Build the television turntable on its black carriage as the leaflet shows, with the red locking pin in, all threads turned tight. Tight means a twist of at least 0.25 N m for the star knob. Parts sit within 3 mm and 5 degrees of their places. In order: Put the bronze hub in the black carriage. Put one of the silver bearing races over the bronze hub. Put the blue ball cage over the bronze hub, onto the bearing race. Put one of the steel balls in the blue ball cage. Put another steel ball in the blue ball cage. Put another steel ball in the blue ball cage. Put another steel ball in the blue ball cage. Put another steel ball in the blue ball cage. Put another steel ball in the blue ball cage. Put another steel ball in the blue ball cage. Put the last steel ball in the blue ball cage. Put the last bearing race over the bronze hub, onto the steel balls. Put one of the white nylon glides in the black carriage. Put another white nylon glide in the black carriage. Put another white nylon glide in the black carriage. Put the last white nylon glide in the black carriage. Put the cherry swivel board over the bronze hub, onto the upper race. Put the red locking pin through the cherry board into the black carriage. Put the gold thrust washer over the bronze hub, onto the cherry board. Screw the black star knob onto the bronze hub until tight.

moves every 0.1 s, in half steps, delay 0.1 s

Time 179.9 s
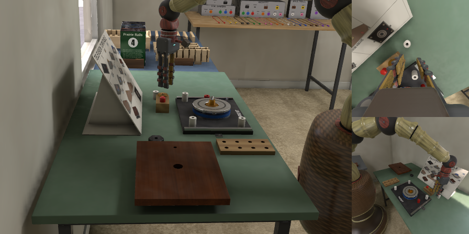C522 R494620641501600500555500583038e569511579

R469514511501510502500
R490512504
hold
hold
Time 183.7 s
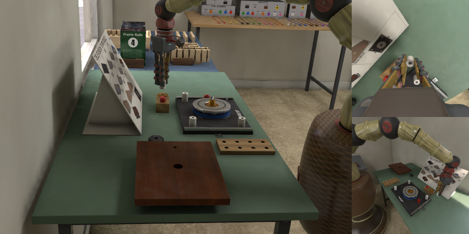C522 R494619644500600500562500579021e570511580

R603486488500496500500
R605488486
R605488486500496497500
R605488486
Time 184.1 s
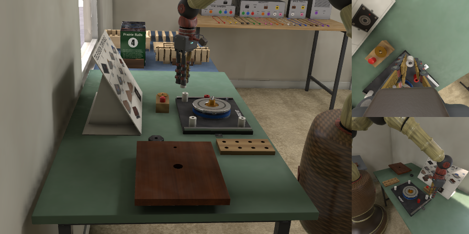C522 R515617641499600500560500580021e583496577

R605488486500496497500
R606488488499496498500
R603488488499496498500
R596490489
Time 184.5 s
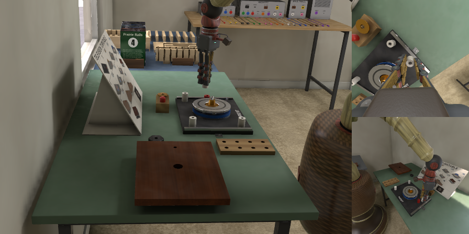C522 R537615639499600500557500582021e595486574

R583492489500498497500
R559504491500498497500
R533514495
R511512498
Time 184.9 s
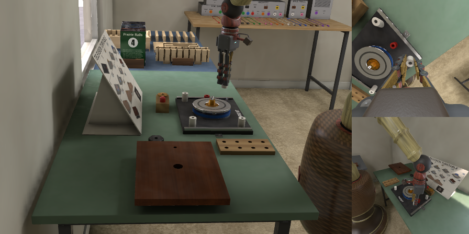C522 R554615637500600500556500583021e604481571

R503502497
hold
hold
R506512495
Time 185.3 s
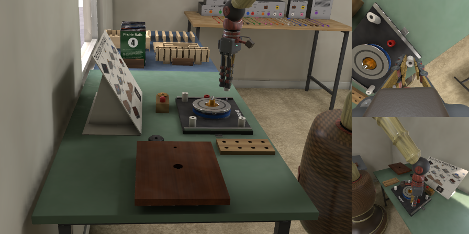C522 R556617637501600500556500583021e604481572

R508530493
R508536493
R506528495
R505522496
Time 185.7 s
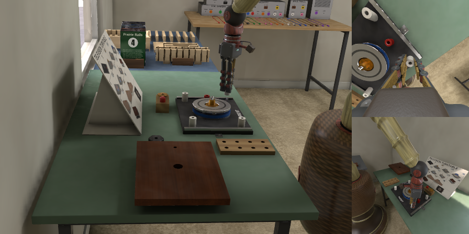C522 R557622636501600500556500583021e603484573

R503518497
R502516496
R502516496
hold
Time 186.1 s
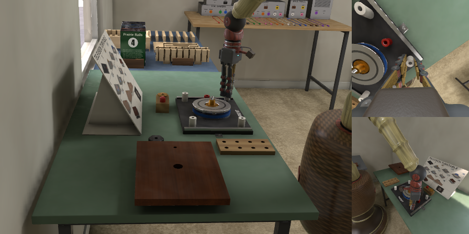C522 R557627636500600500556500583021e602486575

hold
hold
R503498497500498500510
hold
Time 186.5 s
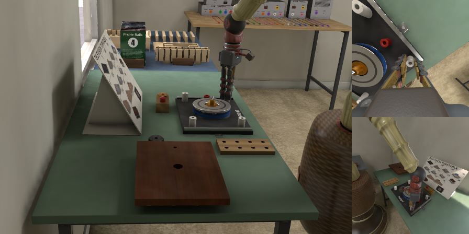C522 R557629636500600500556500583021e601486575

R502496499500500500500
hold
hold
hold
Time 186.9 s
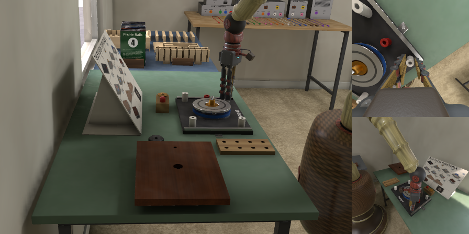C522 R557629636500600500555500583029e601486576

hold
hold
R502480496
R502462496
R502442499
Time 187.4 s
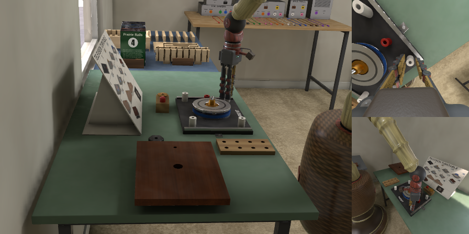C522 R557627636500600500555500583032e602486575

R502436499
R500442500
R500456500
R500478497
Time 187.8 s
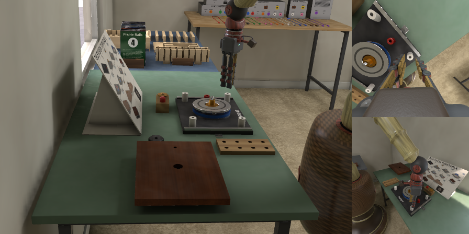C522 R557615636500600500555500583032e605480571

R500490497
hold
R502496499
B500499500
B495495500
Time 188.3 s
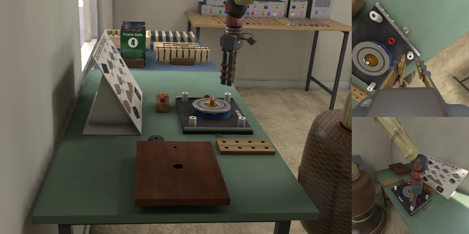C522 R557614636500600500555500583032e606479570

B484487500
B473479499
B466474499
B464473499
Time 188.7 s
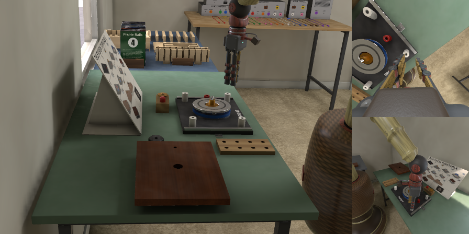C522 R563614639501600500555499583032e613479573

B467475500
B474480500
B485488500
hold
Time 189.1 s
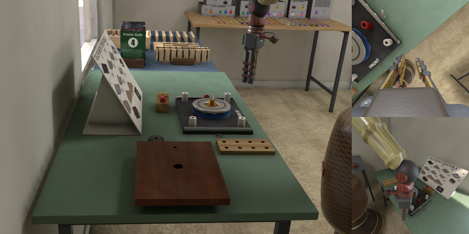C522 R581614646500600500555500583032e628479579

hold
hold
hold
hold
